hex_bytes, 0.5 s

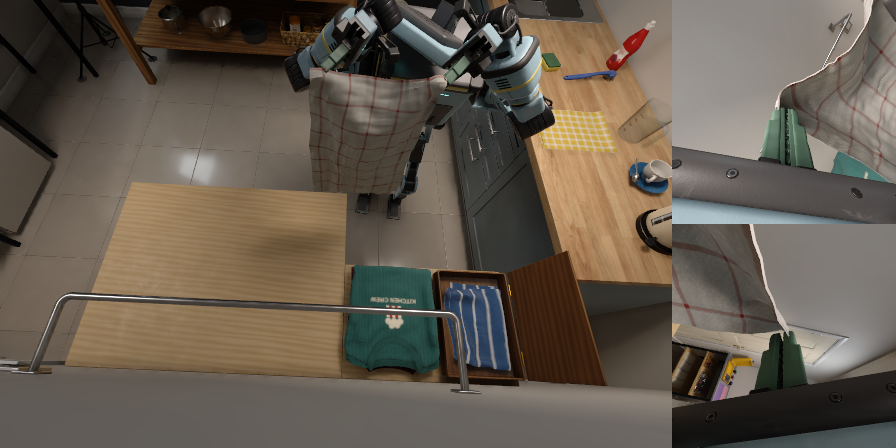R -6 450 560, -62 8 -78, 29 -91 -31, 2. L 246 451 537, -63 7 -77, -29 90 32, 2. Base. Camera 1131, 3 91 42, 100 -4 0

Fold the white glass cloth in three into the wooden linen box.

8597CA82E8CA89E6C4FFF7B98407FA6C270D701FFF800800800
